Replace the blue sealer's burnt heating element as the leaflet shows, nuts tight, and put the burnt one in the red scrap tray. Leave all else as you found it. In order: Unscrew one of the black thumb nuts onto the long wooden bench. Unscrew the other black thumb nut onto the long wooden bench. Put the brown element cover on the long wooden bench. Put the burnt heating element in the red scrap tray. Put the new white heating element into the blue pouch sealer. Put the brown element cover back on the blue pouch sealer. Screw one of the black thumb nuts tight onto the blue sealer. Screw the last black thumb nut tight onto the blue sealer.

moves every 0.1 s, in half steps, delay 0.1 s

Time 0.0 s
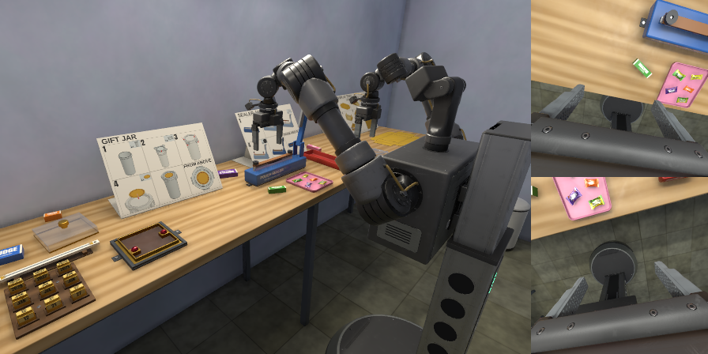C523 R599582541500600500571500570110e655518572 L503585523500600500571500570110e527519462

hold
E510500
E536501
E569502
E595502
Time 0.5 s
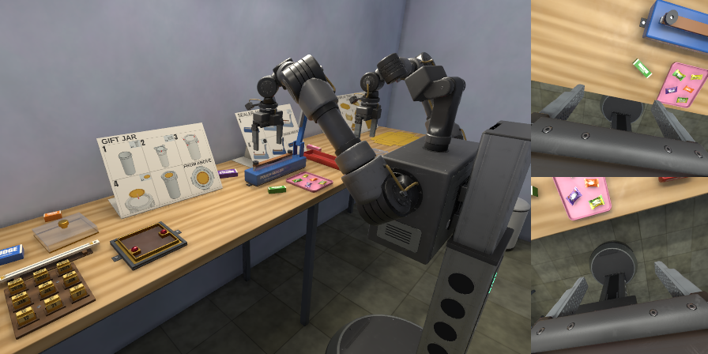C523 R599582541500600500571500570110e655518572 L503585523500600500571500570110e527519462

E603502
E591502
E561502
hold
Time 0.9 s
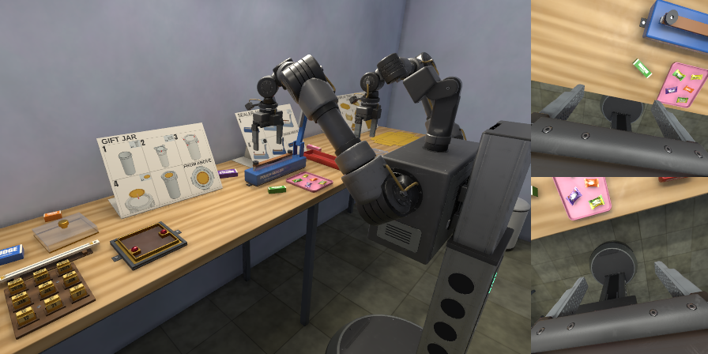C523 R599582541500600500571500570110e655518572 L503585523500600500571500570110e527519462

hold
hold
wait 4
R500498500
R500494500
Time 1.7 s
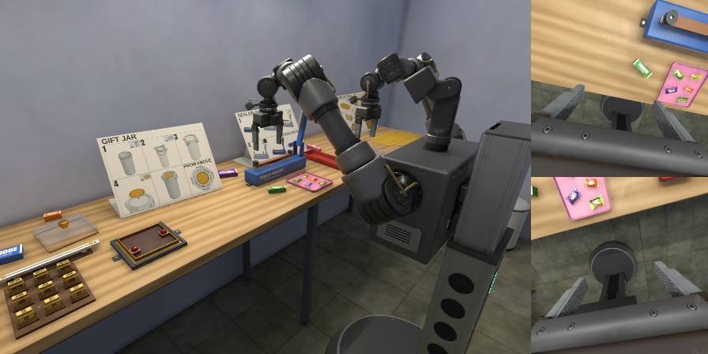C523 R599582541500600500571500570110e655518572 L503585523500600500571500570110e527519462

R500490500e500490500 Le492494498
R500486500e499484503 Le485490495
R500482500e499480503 Le483488494
R500480500e500480500 L500502500e483488494
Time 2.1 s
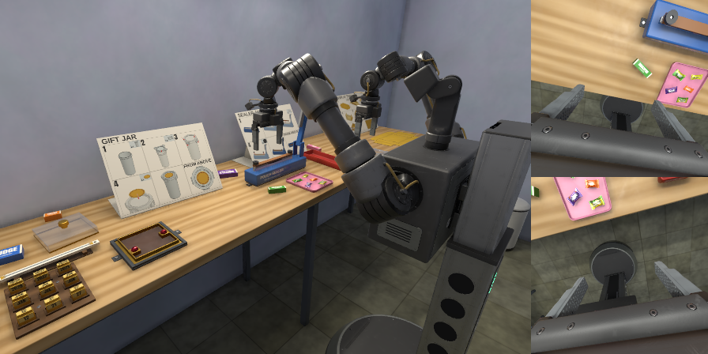C523 R599580541500600500571500570110e655515572 L503585523500600500571500570110e525517462

R500476500e500476500 Le481486495
R502470499e500470500 Le478484494
R501466497e500466500 Le476482495
R500464500e500464500 L499502498e476480495
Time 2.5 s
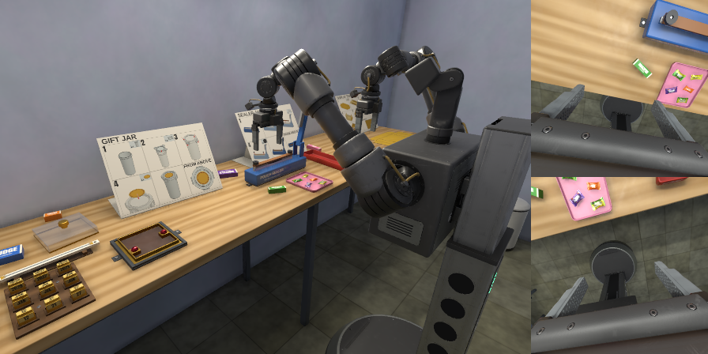C523 R599575541500600500571500570110e655509572 L503585523500600500571500570110e521514461

R500462500e498462501 Le476478495
R500460500e498460501 Le475478496
R500456500e500456500 Le476478498
R500454500e500454500 Le476478498
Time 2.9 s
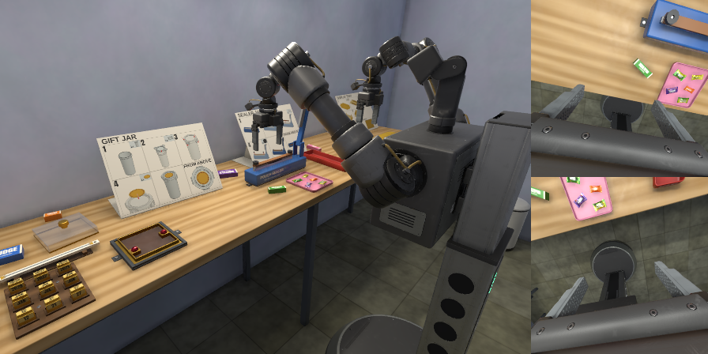C523 R599567541500600500571500570110e655501572 L503585523500600500571500570110e516510460

R500452500e500452500 Le477478500
R500452500e500452500 Le477478500
R500450500e501452497 Le478478501
R500450500e501452497 Le480478502
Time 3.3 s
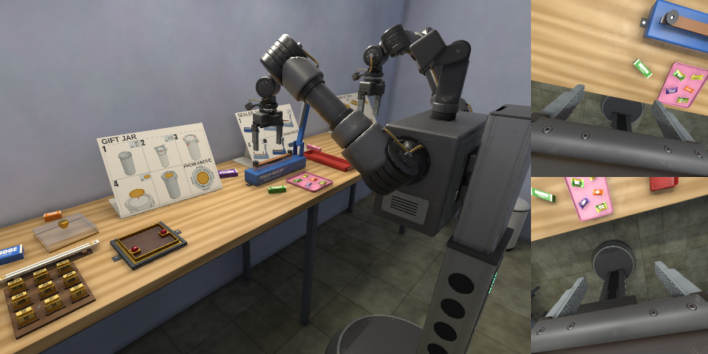C523 R599558541500600500571500570110e655492572 L503585523500600500571500570110e512506460

R502450499e501452497 Le481478504
R502450499e501452497 Le481480504
R500450500e501452497 L500500500e481480504
R499450498e499452498 Le484480504
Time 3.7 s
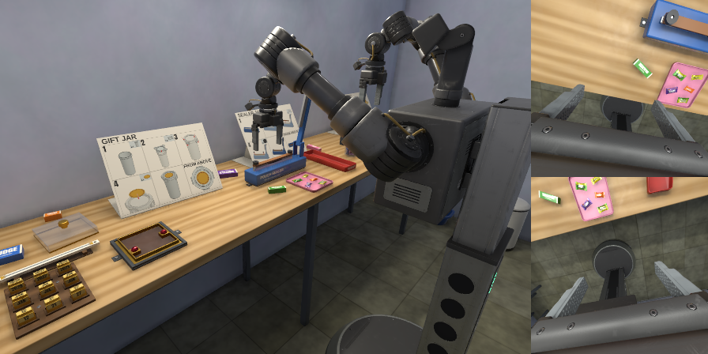C523 R600547541500600500571500570110e655482571 L503585523500600500571500570110e508502461

R499454498e500454500 Le484480504
R500456500e500456500 Le487480505
R500458500e500456500 Le487480505
R500458500e499458503 L500498500e487480505
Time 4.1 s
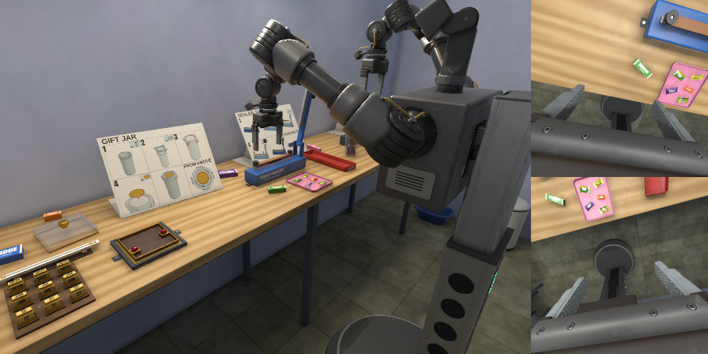C523 R599538541500600500571500570110e655474571 L503585523500600500571500570110e505498462

R500460500e498458504 Le487480505
R500464500e499460505 Le488480507
R500468500e499464505 Le490484506
R500472500e499468503 Le491486505
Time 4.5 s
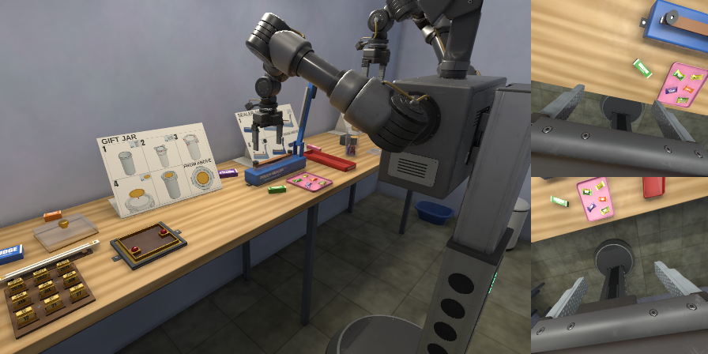C523 R599531541500600500571500570110e655466572 L503585523500600500571500570110e503494464

R500474500e500474500 Le493490504
R502478499e502478499 Le495490503
R502482499e500484500
R500486500e500486500
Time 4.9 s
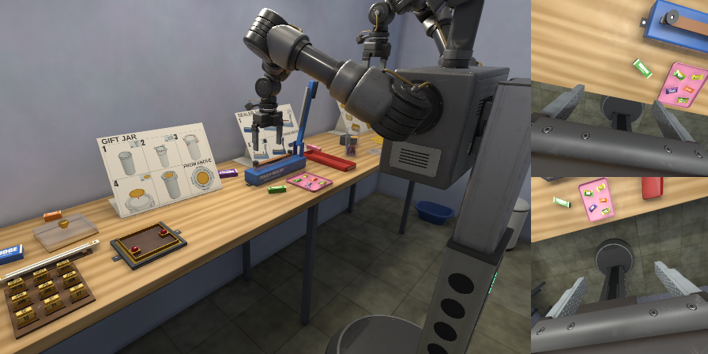C523 R599526541500600500571500570110e655461572 L503585523500600500571500570110e502492465

R500490500e500490500 L500498500
R500494500
L500498500
hold
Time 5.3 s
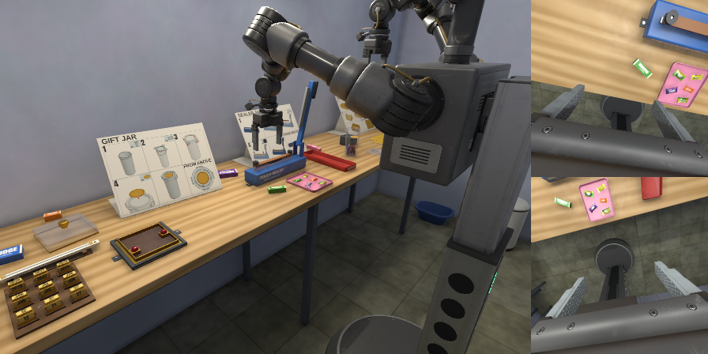C523 R599524541500600500571500570110e655460572 L503585523500600500571500570110e502491465

hold
E501504
E507521
E515545
E520560
E518553
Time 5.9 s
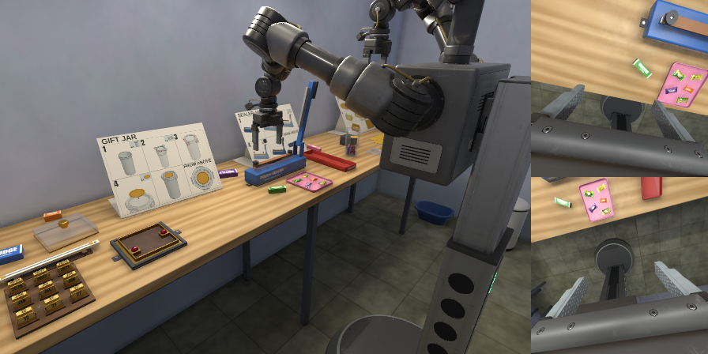C523 R599524541500600500571500570110e655460572 L503585523500600500571500570110e502491465

hold
hold
hold
hold
